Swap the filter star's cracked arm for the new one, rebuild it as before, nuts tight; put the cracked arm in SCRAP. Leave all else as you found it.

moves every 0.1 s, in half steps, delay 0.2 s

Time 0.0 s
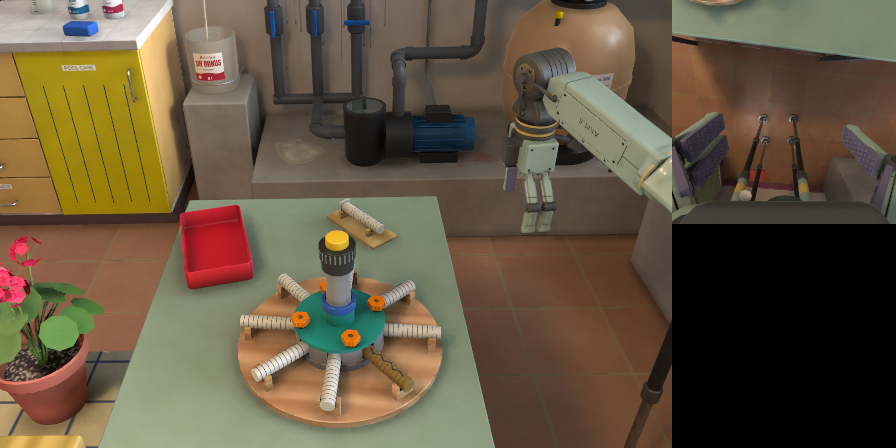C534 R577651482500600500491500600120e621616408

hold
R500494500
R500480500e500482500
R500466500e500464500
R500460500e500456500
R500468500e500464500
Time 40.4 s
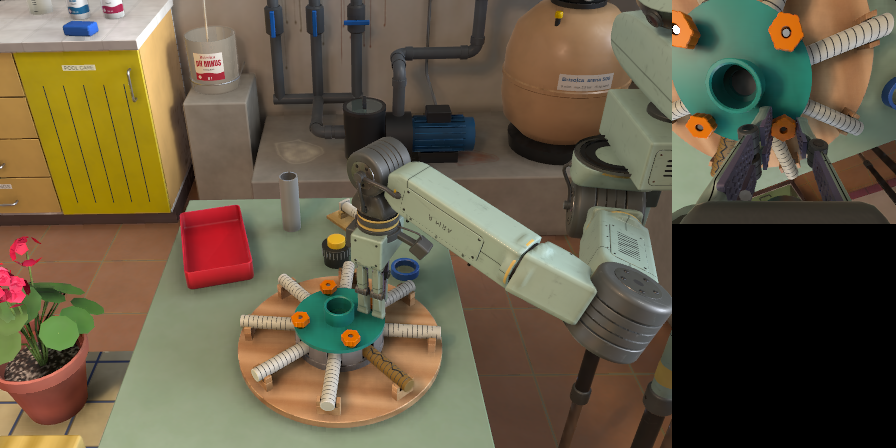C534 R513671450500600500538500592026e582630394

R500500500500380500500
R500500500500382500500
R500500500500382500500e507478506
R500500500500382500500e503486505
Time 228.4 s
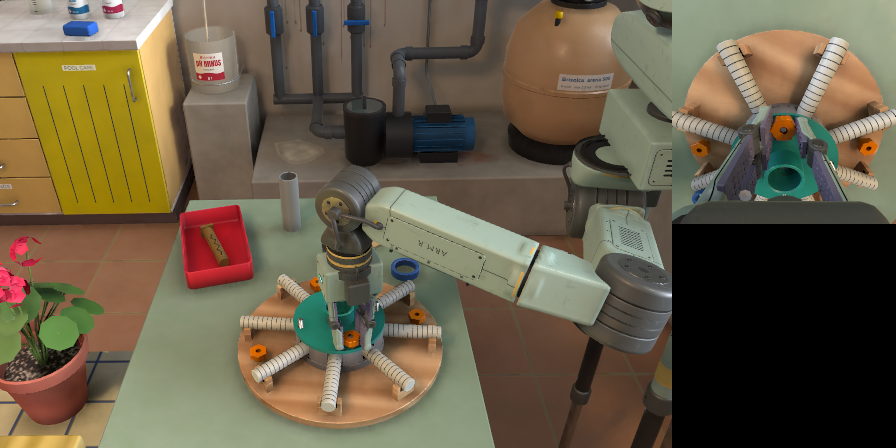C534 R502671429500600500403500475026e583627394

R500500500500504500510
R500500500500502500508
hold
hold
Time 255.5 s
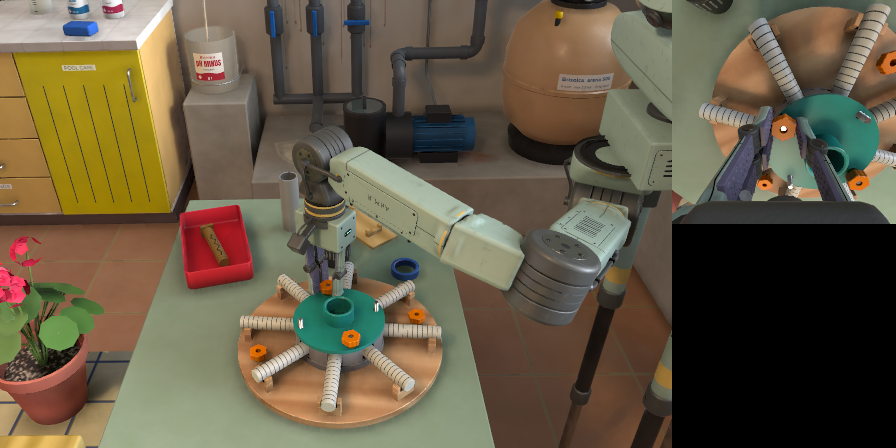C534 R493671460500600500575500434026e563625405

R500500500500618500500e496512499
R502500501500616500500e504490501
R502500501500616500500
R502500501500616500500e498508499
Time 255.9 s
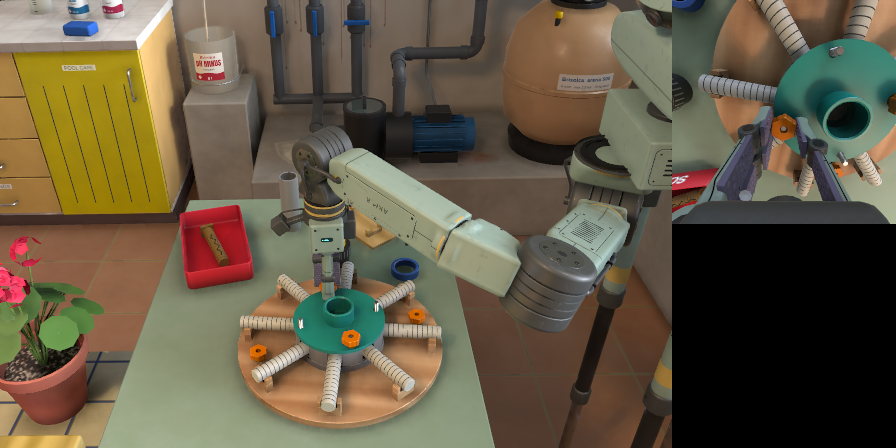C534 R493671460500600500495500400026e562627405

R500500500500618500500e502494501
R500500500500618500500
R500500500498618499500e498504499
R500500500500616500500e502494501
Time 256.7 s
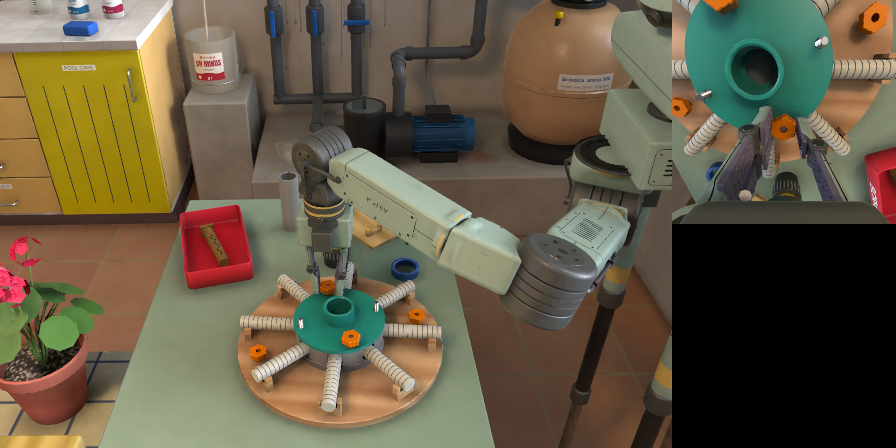C534 R493671460500600500403500524026e562627405

R500500500499614502500e500500500
R500500500500616500500e504490501
R500500500500614500500
R499500498500590500500
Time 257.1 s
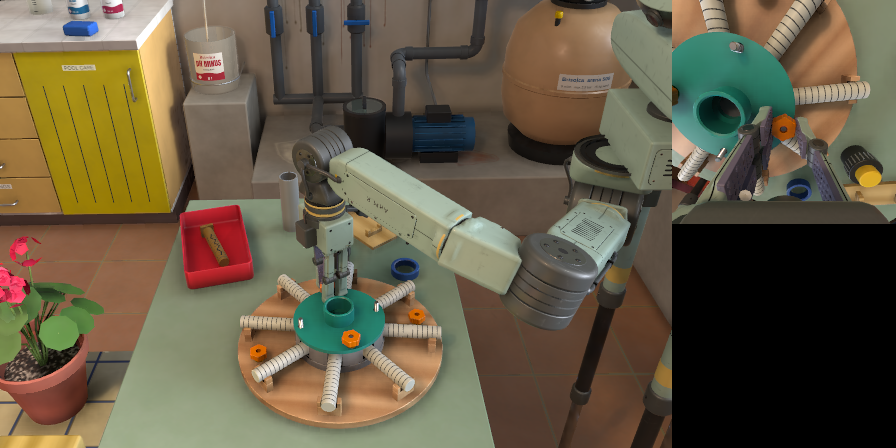C534 R493671460500600500457500590026e563627405

R499500498500562500500
R500500500499530502500
R500500500500498500500
hold
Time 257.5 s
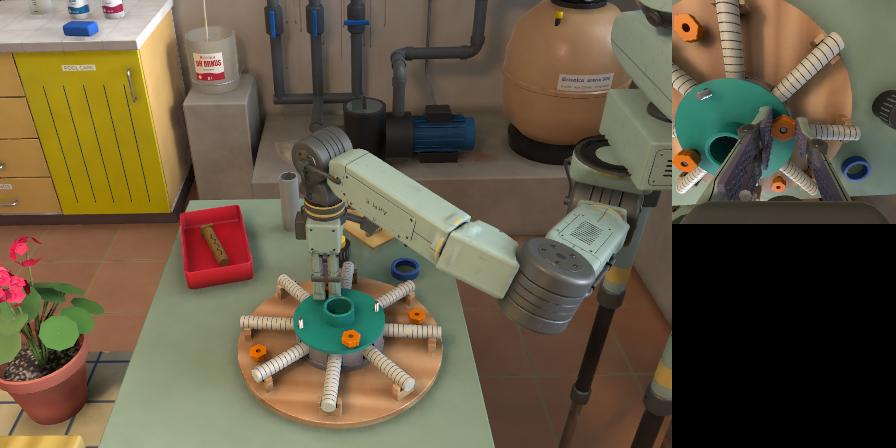C534 R493671460500600500512500599026e562628405

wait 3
R500500500500502500500
R500500500500504500500
R500500500500506500500
hold
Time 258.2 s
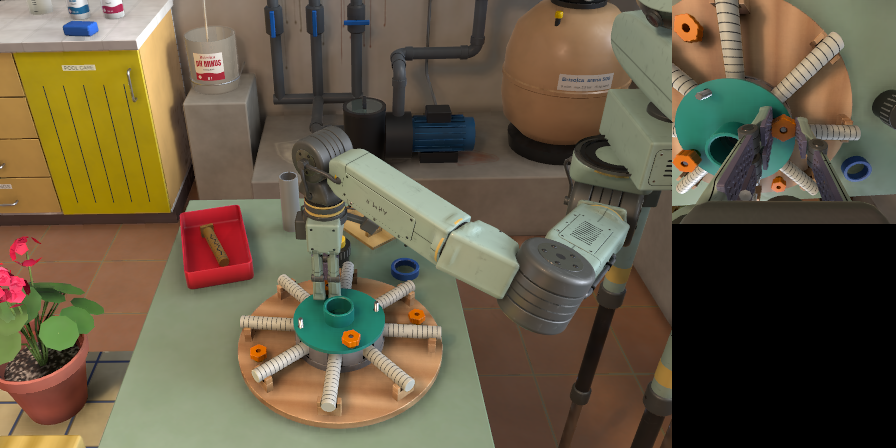C534 R493671460500600500510500599026e562628405

hold
R500500500500502500510
R500500500500502500508
hold
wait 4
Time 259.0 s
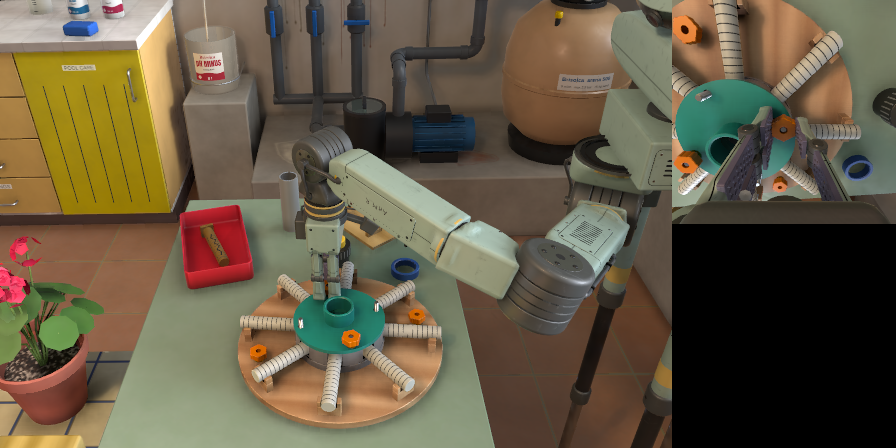C534 R493671460500600500512500599026e562628405

hold
R500496500
R500480500
R502462499500498500506
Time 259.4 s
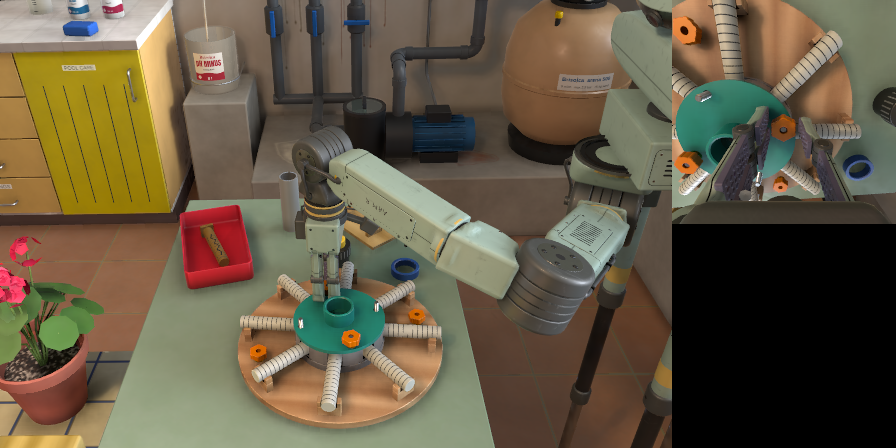C534 R493671460500600500512500599034e562629405

R515454498500482500500
R531456494500460500500
R554474492500428500500
R572496489500402500500
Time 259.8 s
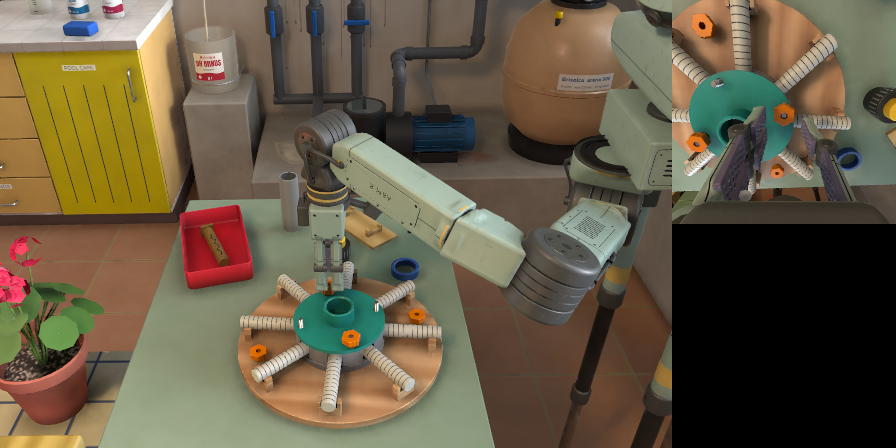C534 R495663460500600500502500600040e563625405

R580506487501388498500e580462474
R580510487501386498500e586456480
R580512489501386498500e588462483
R580514489501386498500e576490480
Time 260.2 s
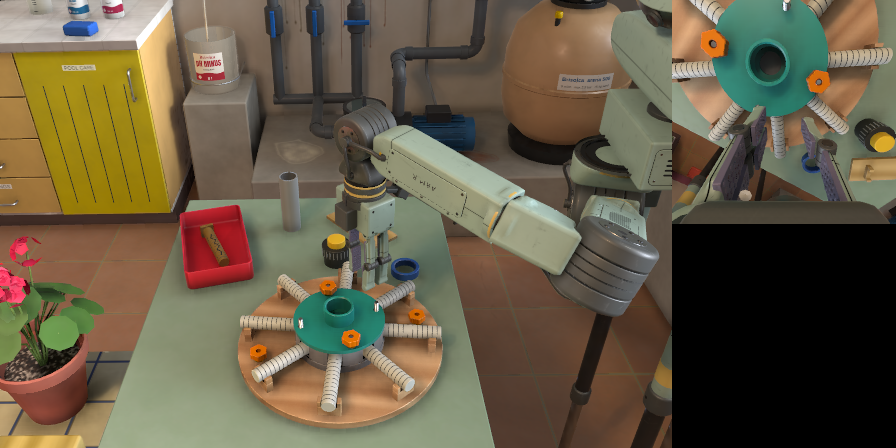C534 R511662457500600500435500576040e576617400

R572524489500390500500e563516476
R558536491500400500500e551522479
R536536496502424499500
R519530497502448499500
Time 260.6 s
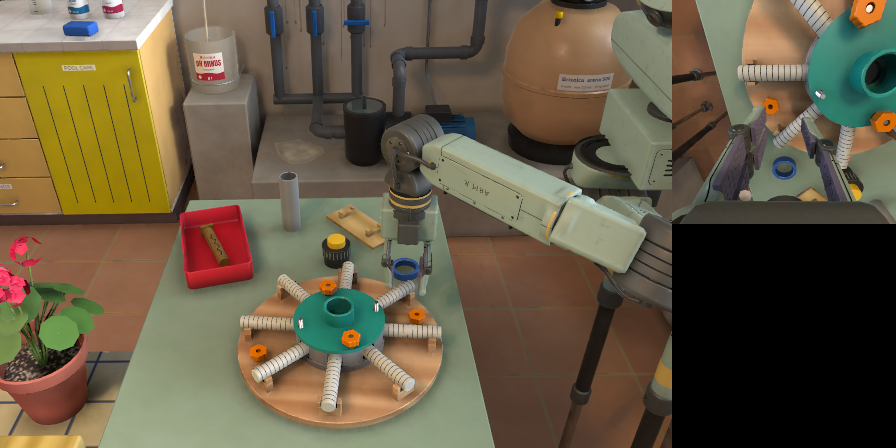C534 R527666455499600499400499504040e593614396

R506516500501474498500
hold
hold
hold
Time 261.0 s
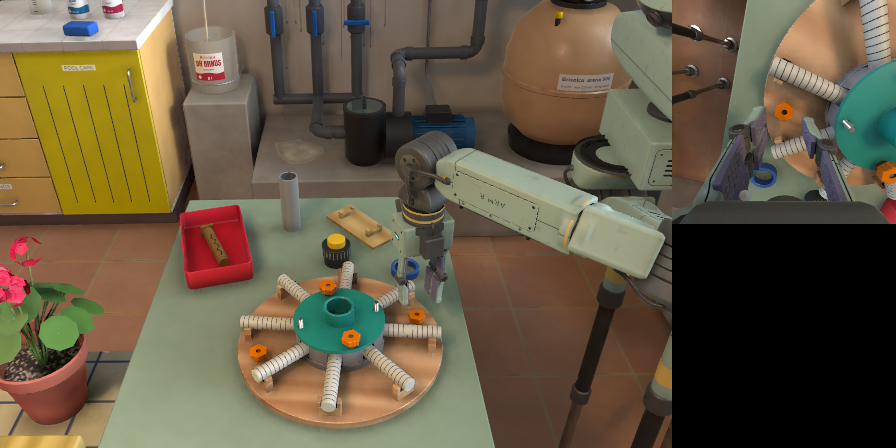C534 R531671455500600500404500471040e599615395

R501514498
R501530498
R501540498
R500542500
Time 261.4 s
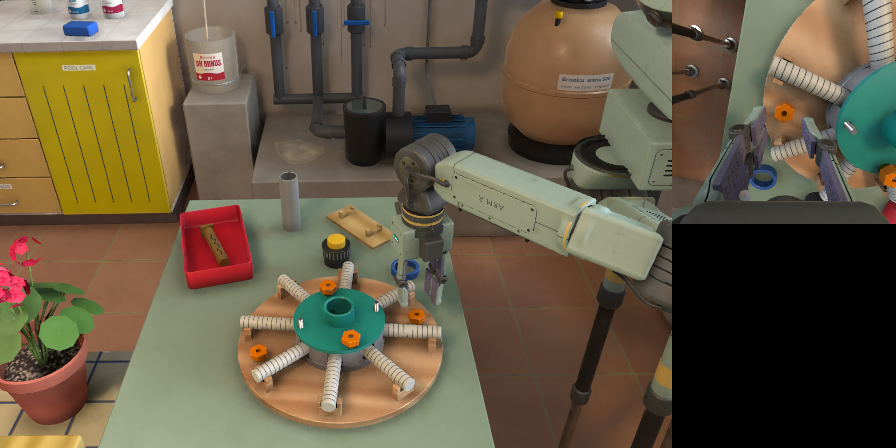C534 R531673454500600500404500471040e598615395

R500538500
R500528500
R500516500
hold
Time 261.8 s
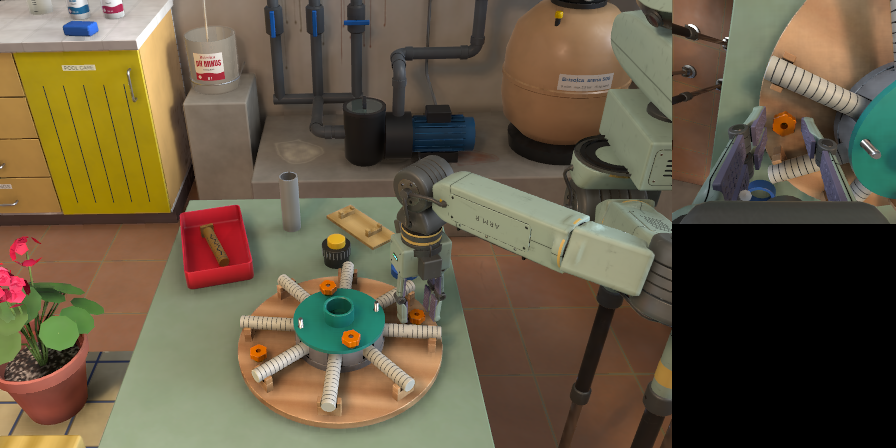C534 R531682454501600500404501472040e597619394

hold
R500500500500500500483
hold
hold
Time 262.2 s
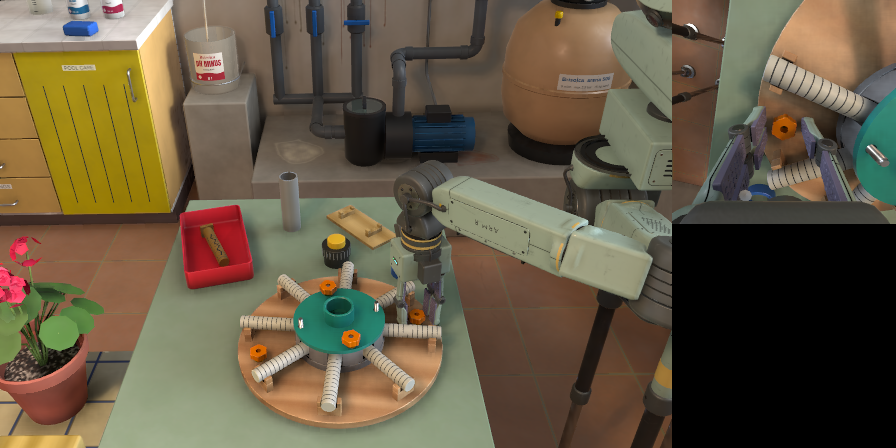C534 R531683454500600500404500472040e597620393

hold
hold
hold
R500500500500500500495
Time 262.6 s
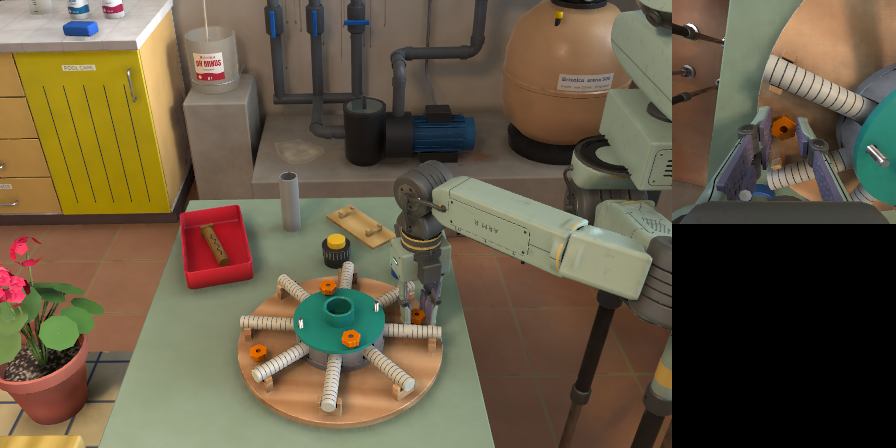C534 R531683454500600500404501472027e597620393

hold
hold
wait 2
R500480500
R500458500
